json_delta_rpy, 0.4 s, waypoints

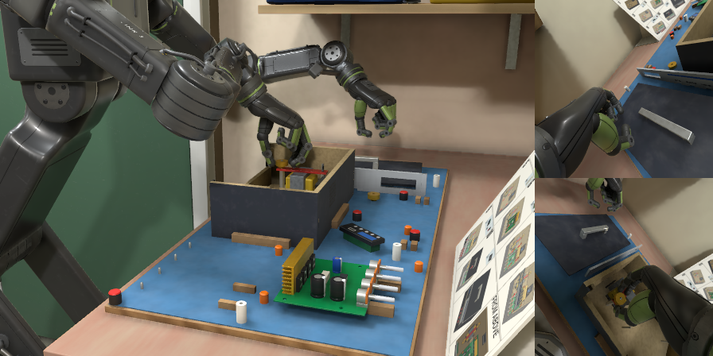R 389 21 90, -1 1 -100, 98 21 0, 27, tips 16 27 124, 24 67 125, 6 69 124, -10 43 56, -22 42 51. L 582 240 86, 13 -12 -98, -75 63 -17, 11, tips 18 -28 106, 18 -66 108, 6 -43 74, -10 -40 66, -22 -39 60. Base. Camera 501 -1087 390, -12 95 -29, 99 12 -1

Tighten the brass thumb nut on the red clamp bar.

{"right": {"position": {"x": 0.7, "y": -1.7, "z": 0.1}, "rotation": {"roll": -0.3, "pitch": -0.2, "yaw": 45.0}, "grip": 0.34, "thumb": {"thumb_x": -0.2, "thumb_y": -3.2, "thumb_z": -0.7}, "index": {"index_x": 0.1, "index_y": 2.9, "index_z": 0.0}, "middle": {"middle_x": 0.0, "middle_y": 1.5, "middle_z": 1.3}, "ring": {"ring_x": 0.1, "ring_y": -3.4, "ring_z": 8.2}, "little": {"little_x": 0.6, "little_y": -2.2, "little_z": 6.2}}, "left": {"position": {"x": 0.1, "y": 0.7, "z": -0.1}, "grip": 0.13, "thumb": {"thumb_x": 0.0, "thumb_y": 0.1, "thumb_z": 0.0}, "index": {"index_x": 0.4, "index_y": 0.7, "index_z": -0.1}, "middle": {"middle_x": 0.0, "middle_y": -0.1, "middle_z": 0.2}, "ring": {"ring_x": 0.0, "ring_y": -0.1, "ring_z": -0.1}, "little": {"little_x": 0.2, "little_y": 0.0, "little_z": 0.0}}, "base": {"forward": -0.3, "left": -0.7, "turn_left": 0.0}}
